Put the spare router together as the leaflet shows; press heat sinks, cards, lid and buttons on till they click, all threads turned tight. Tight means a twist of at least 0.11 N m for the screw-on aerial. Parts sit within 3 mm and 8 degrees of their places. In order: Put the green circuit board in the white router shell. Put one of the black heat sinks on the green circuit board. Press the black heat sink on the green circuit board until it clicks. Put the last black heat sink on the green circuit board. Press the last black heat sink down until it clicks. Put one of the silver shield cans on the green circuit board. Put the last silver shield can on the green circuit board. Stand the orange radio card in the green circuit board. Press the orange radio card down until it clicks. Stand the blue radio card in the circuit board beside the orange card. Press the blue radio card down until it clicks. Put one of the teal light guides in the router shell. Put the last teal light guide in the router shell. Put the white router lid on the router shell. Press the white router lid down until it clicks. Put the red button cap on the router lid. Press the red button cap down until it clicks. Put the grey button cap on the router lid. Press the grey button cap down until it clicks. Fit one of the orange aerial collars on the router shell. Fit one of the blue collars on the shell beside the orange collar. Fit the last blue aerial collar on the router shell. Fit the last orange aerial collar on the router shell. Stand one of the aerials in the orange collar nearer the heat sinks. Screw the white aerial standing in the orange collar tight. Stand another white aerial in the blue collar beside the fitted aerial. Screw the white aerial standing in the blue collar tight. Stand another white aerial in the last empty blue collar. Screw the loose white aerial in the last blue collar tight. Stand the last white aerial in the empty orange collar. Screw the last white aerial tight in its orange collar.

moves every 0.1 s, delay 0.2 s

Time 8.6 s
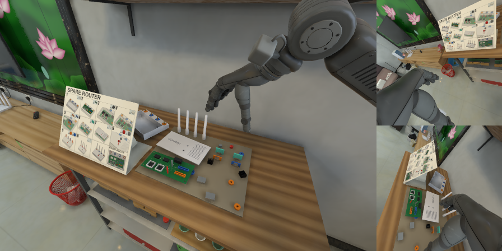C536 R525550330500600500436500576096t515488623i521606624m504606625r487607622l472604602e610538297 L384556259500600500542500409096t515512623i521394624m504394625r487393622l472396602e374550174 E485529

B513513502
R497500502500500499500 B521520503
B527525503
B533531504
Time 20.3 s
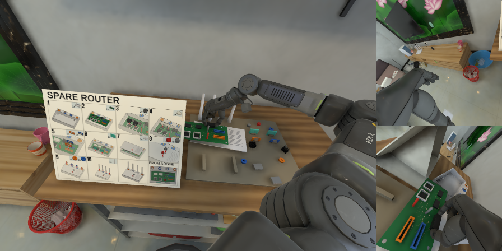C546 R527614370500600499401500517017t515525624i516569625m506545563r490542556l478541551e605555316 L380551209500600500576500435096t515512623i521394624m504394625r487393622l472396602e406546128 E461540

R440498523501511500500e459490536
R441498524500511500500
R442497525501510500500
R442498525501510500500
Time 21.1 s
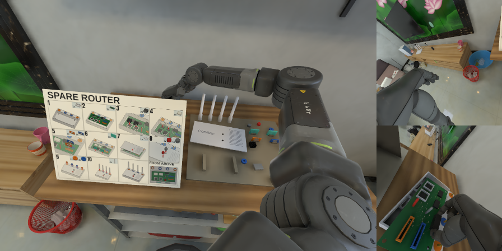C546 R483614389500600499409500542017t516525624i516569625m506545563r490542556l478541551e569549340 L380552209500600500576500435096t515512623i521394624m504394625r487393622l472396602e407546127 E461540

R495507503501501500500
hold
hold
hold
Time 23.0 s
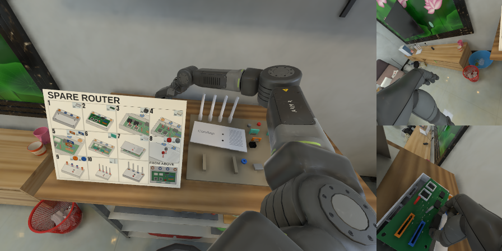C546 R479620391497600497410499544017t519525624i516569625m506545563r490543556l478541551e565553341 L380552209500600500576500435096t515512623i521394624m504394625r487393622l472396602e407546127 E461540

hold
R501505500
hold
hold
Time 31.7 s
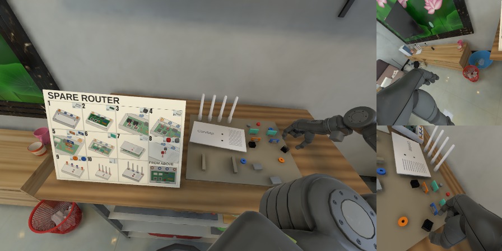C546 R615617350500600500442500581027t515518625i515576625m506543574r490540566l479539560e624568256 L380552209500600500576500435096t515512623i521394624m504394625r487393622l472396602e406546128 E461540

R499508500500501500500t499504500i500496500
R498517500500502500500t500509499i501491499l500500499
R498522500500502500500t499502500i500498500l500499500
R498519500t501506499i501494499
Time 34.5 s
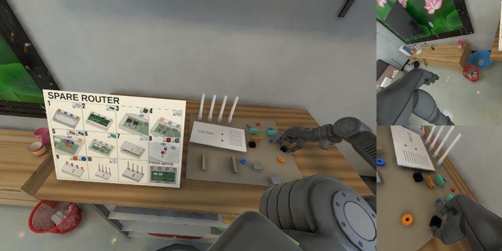C546 R614626350500600500444500583008t515531624i515565625m507544565r491541558l479540553e624571256 L380552209500600500576500435096t515512623i521394624m504394625r487393622l472396602e406546128 E461540

R485463503m500501498r499501499l500501499
R466469506500497500500e502491504
R448483509500495500500e502493509
R437494510500493501500r500501499e501497517
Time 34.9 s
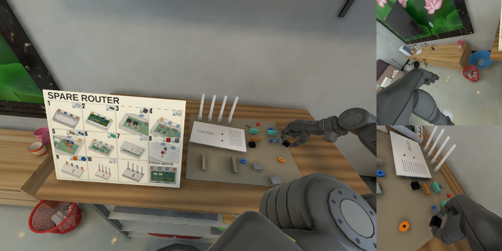C545 R606615352500600500442500581008t515531624i515565625m507544563r490542557l478542552e625566256 L380552209500600500576500435096t515512623i521394624m504394625r487393622l472396602e406546128 E461540

R435498510500493500500 Le501501499
R434499510500493500500
R434498511500493500500e500494533
R435500511500494501500
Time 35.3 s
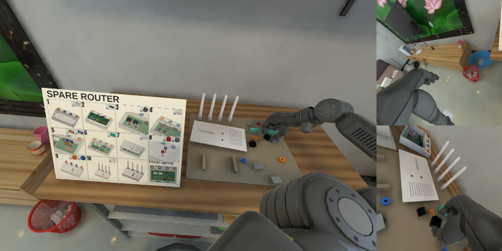C546 R581614355501600500435500576008t515531624i515565625m507545563r490542556l478542551e625563265 L380552209500600500576500435096t515512623i521394624m504394625r487393622l472396602e406546128 E461540

R435499512500494501500
R435499515500493500500
R437499519500493500500e487494554
R438500522500494501500e482495556
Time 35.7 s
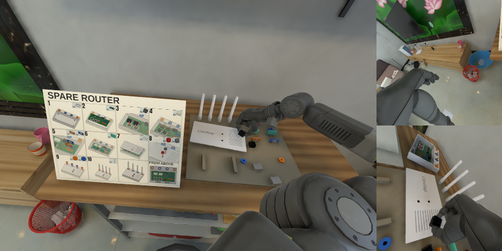C546 R556614360501600500428501569008t515531624i515565625m507545563r490542556l478542551e623561282 L380552209500600500576500435096t515512623i521394624m504394625r487393622l472396602e406546128 E461540

R439499524500494501500
R438499524500494500500
R438499524501494500500
R438499523501494500500
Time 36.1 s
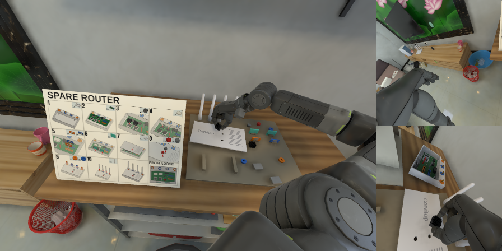C546 R535613367500600499423501564008t515531624i515565625m507545563r490542556l478542551e614557305 L380552209500600500576500435096t515512623i521394624m504394625r487393622l472396602e406546128 E461540

R439499523501493500500
R439499524500493500500
R439499524500494501500e450490542
R438499522500494501500e446490538
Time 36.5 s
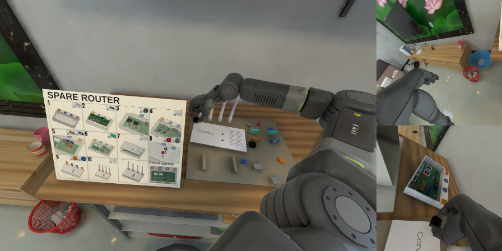C546 R511613376501600500418501557008t515531624i515565625m507545563r490542556l478542551e598553324 L380552209500600500576500435096t515512623i521394624m504394625r487393622l472396602e407546128 E461540

R437499519501494500500e446491532
R436499512501494500500e444496528
R436499505501494500500e446497522
R436499501500493501500e445499518
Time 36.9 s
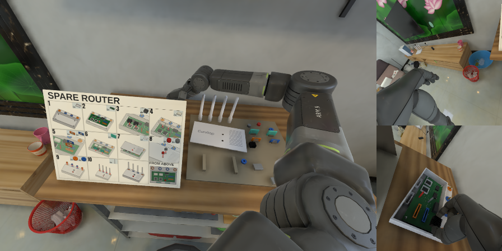C546 R486613383500600500413501550008t515531624i515565625m507545563r490542556l478542551e576550338 L380552209500600500576500435096t515512623i521394624m504394625r487393622l472396602e407546127 E461540

R438501499500493501500
R452514499
R469524499501497500500
R488524500
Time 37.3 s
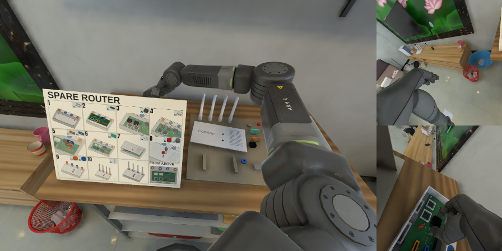C546 R462617383500600499409501542008t515531624i515565625m507545563r490542556l478542551e555551343 L380552209500600500576500435096t515512623i521394624m504394625r487393622l472396602e407546128 E461540

R497515500
R501506500
R502502500
hold
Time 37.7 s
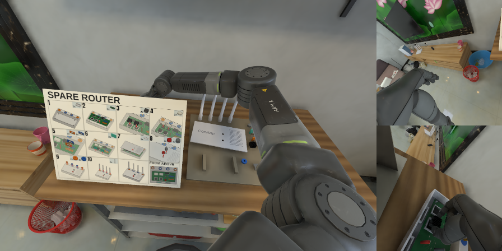C546 R459622383500600500409500541008t515531624i515565625m507545563r490542556l478542551e551554344 L380552209500600500576500435096t515512623i521394624m504394625r487393622l472396602e407546127 E461540

hold
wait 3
R502498499
hold
hold
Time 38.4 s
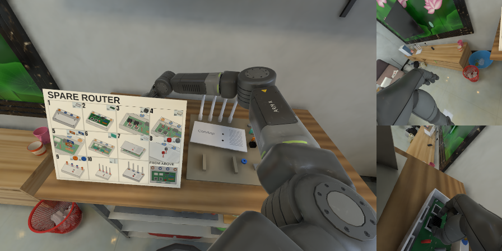C546 R460622383500600500409500541008t515531624i515565625m507545563r490542556l478542551e551554344 L380552209500600500576500435096t515512623i521394624m504394625r487393622l472396602e407546127 E461540

hold
R501500500
R501501500
R501503500
R500504500500499500500
R500504500
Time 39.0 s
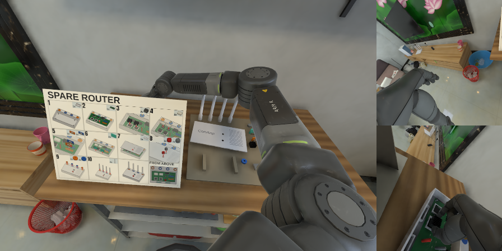C546 R460623383500600500409500541008t515531624i515565625m507545563r490542556l478542551e552555344 L380552209500600500576500435096t515512623i521394624m504394625r487393622l472396602e407546127 E461540

R500504500
R501504500
hold
R501502499
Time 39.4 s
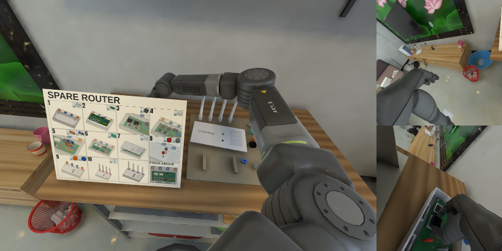C546 R460624383500600500408500540008t515531624i515564625m507545563r490542556l478542551e551556344 L380552209500600500576500435096t515512623i521394624m504394625r487393622l472396602e407546127 E461540

R501499500
hold
hold
hold
hold
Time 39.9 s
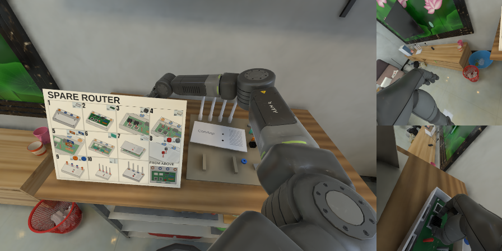C546 R460624383500600500408500540010t515530624i515565625m507545563r490542556l478542551e551556344 L380552209500600500576500435096t515512623i521394624m504394625r487393622l472396602e407546128 E461540

hold
Rt500508498i501492498
Rt499500500i500499500
R501498499t500499500i500501500
R501497500t500499500i500501500
R500494500t500498500i500502500
R500491500
R500490500
R501492500t500498500m500499504r500499502l500499502
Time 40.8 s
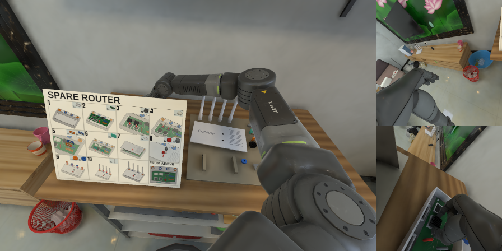C546 R460623383500600500408500540013t514528624i515568625m507545563r490542556l478542551e551555344 L380552209500600500576500435096t515512623i521394624m504394625r487393622l472396602e407546127 E461540

Rt501498500m500498507r500498506l501497503
Rm500498507l500498505
Rm500500504
Rt500499500m500500502r500500502l500500502
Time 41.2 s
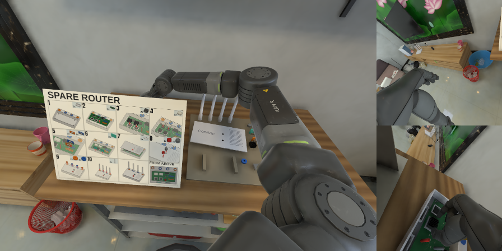C546 R460621383500600500408500540014t515526624i515568625m507542569r490540561l479539555e552554344 L380552209500600500576500435096t515512623i521394624m504394625r487393622l472396602e407546128 E461540

Rm500500502r500500502l501500502
R500499500t500505500i500496500m500501504r500500504l501500503
Rt500505500r500500503
R499500500i500496500
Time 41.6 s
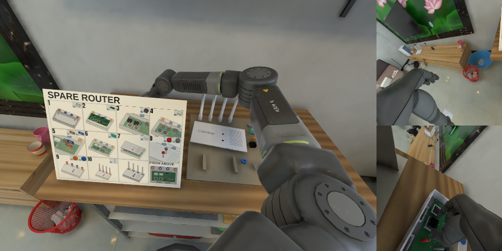C546 R460621383500600500408500540014t515526624i515568625m507542572r490540564l479539558e552554344 L380552209500600500576500435096t515512623i521394624m504394625r487393622l472396602e407546127 E461540

R500501500t500504500i500495500
R500503500t500501500i500499500
R501507501t500506498i501493498m500500499r500500499l500500499
R501510500t500501500i500499500m499500500r499500500l501500500
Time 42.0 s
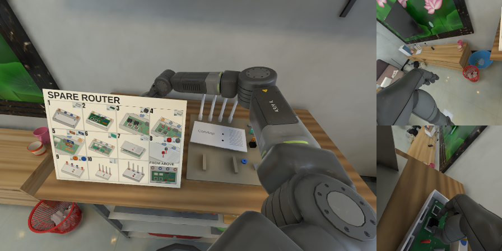C546 R459621383500600500408500540006t515532624i515562625m507543574r490540566l479539560e551555344 L380552209500600500576500435096t515512623i521394624m504394625r487393622l472396602e407546128 E461540

R501512500t500506499i501493499m500500499r500500499l500500499
R501516500i501494499m500500498r500500498l500500498
R501519500m500500497r500500497
R502521500m500500497l500501498
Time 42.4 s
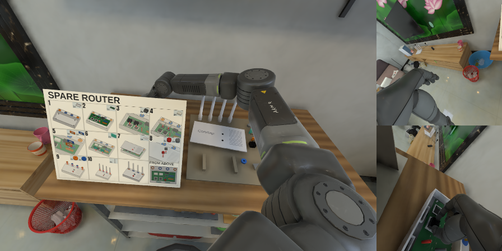C545 R459623384499600501409499540005t515532624i516560625m507544573r490540565l479539558e550556345 L380552209500600500576500435096t515512623i521394624m504394625r487393622l472396602e407546128 E461540

Rm500500497r500501498
R502517500
R502511500
R502504500
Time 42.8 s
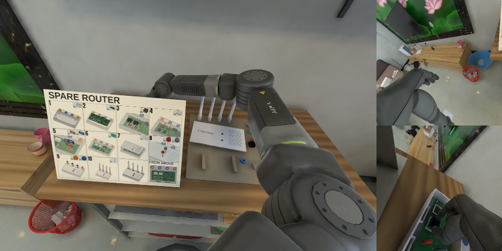C545 R458623384499600501409499541006t515531624i516560625m507544569r490541562l478540556e550556345 L380552209500600500576500435096t515512623i521394624m504394625r487393622l472396602e406546129 E461540

R502497500
R502494500
R501494500t501507498i501494498r500500499l501500499
hold
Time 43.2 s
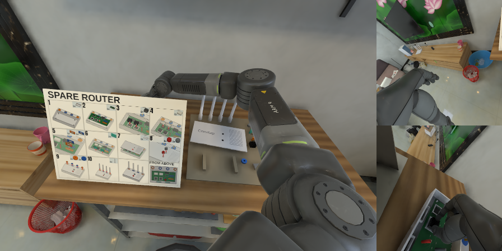C546 R460621383501600500408501540000t515537623i516556624m507544569r490541562l478540556e551555343 L380552209500600500576500435096t515512623i521394624m504394625r487393622l472396602e407546127 E461540

Rt500495502i499505502m500500502r500500502l500500502
Rr500500502l500500502
Rm500500502r500500502
Rt500498500m500500502r500500502l500500501
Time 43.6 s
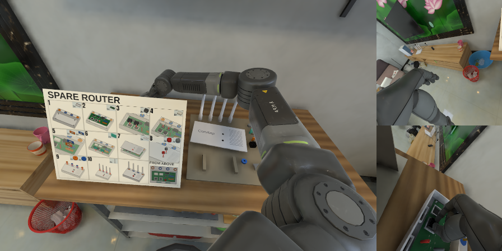C546 R459621383500600500408500540001t515535624i516559625m507543570r490541563l478540557e551555344 L380552209500600500576500435096t515512623i521394624m504394625r487393622l472396602e407546128 E461540

Rt500500499m500500502
R501497500t500495500i500505500m500500502r500500502l500500501
R501494500t499489500i499511500m500500502r500499501
R508484500500499500500r500499501l501499501
R520475501500498500500t500494500
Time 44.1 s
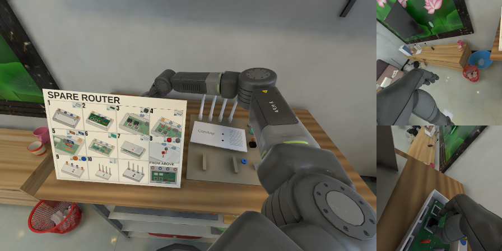C546 R459620383500600500408500540010t515529625i516565626m507543573r490541566l478540559e552555344 L380552209500600500576500435096t515512623i521394624m504394625r487393622l472396602e407546127 E461540

R538477502500497500500
R554489503500495500500
R564498499500494500500
R567502493500493500500
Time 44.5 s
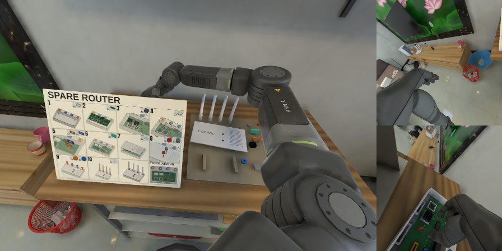C546 R475613384500600501407500536020t515523625i515571626m507543574r490540566l479539559e564553342 L380552209500600500576500435096t515512623i521394624m504394625r487393622l472396602e407546128 E461540

R565502485499494500500e557500475
R563502478499494500500
R561501474499494500500
R561502472499494500500
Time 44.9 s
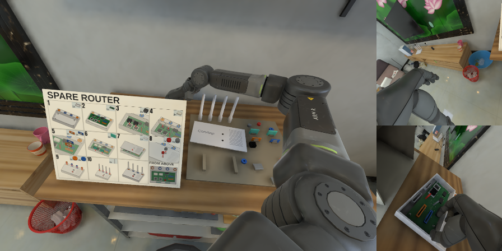C546 R500614378500600500404500528020t515523625i515571626m507543574r490540566l479539559e586554333 L380552209500600500576500435096t515512623i521394624m504394625r487393622l472396602e407546127 E461540

R561502473500494499500
R562502476500494499500
R562502479499493499500
R564502482499493500500e533502459
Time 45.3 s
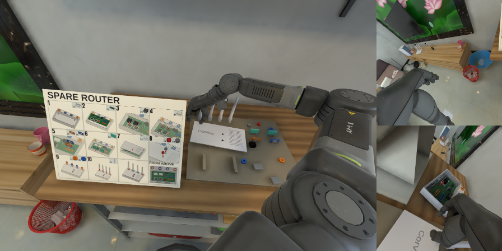C546 R524615368500600501402500520020t515523625i515571626m507543574r490540566l479539559e604554318 L380552209500600500576500435096t515512623i521394624m504394625r487393622l472396602e406546128 E461540

R564502484499494500500e528503459
R564502485499494500500e523504461
R564502485499494499500e520503462
R563502485500493499500
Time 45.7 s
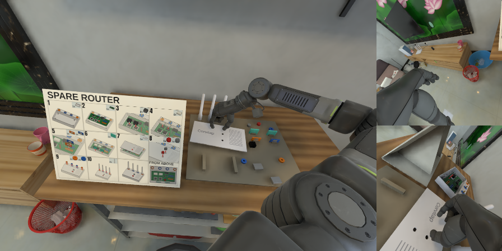C546 R547615362500600500401500512020t515523625i515571626m507543574r490540566l479539559e616555301 L380551209500600500576500435096t515512623i521394624m504394625r487393622l472396602e406546128 E461540

R563502485500493500500
R564503485499493500500
R554502488499495499500
R540501491500496499500
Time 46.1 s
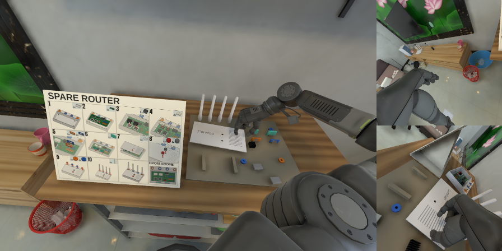C545 R575617356499600500400499502020t515523625i515571626m507543574r490540566l479539559e622557288 L380552209500600500576500435096t515512623i521394624m504394625r487393622l472396602e406546128 E461540

R522500495
R509499498
hold
hold
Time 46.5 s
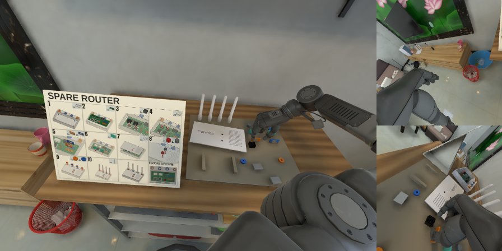C545 R583617354499600500400499500020t515523625i515571626m507543574r490540566l479539559e623557284 L380552209500600500576500435096t515512623i521394624m504394625r487393622l472396602e406546128 E461540

hold
hold
R498500501
R497500501
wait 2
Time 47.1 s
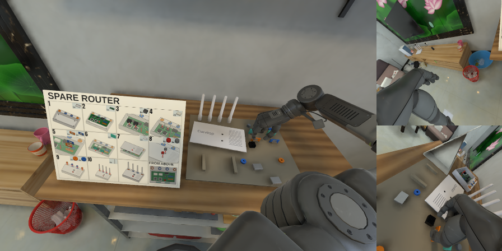C545 R583617354500600500400500500020t515523625i515571626m507543574r490540566l479539559e623557284 L380552209500600500576500435096t515512623i521394624m504394625r487393622l472396602e406546128 E461540

R499500501
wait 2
R496504500
R491513499
R489517499499500500500
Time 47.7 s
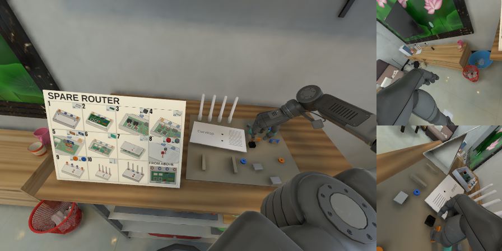C545 R582618354500600500400500500020t515523625i515571626m507543574r490540566l479539559e623557285 L380552209500600500576500435096t515512623i521394624m504394625r487393622l472396602e406546128 E461540

R493514500
R497509501
R500506501
R503504500
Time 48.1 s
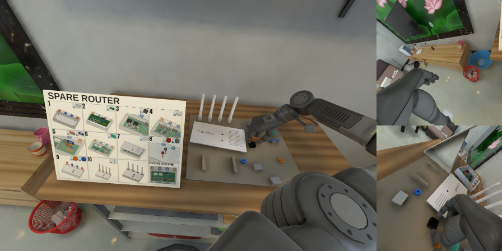C546 R580624354500600499400500500020t515523625i515571626m507543574r490540566l479539559e622557286 L380552209500600500576500435096t515512623i521394624m504394625r487393622l472396602e406546128 E461540

R506502500
R508500500
R508499500
R507499500
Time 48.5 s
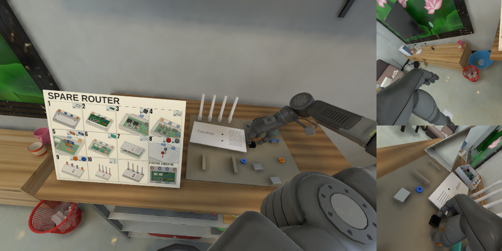C545 R582625354500600499400500500020t515523625i515571626m507543574r490540566l479539559e622557286 L380552209500600500576500435096t515512623i521394624m504394625r487393622l472396602e406546128 E461540

R506500501
hold
hold
R499499500
